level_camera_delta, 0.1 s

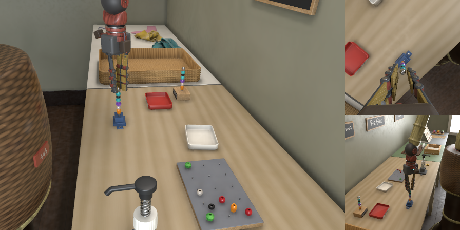R -169 387 932, 0 100 0, -54 0 -84, 23. Camera 531, 2 47 88, 100 -5 0

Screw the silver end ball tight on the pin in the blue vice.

R500500500500444500500
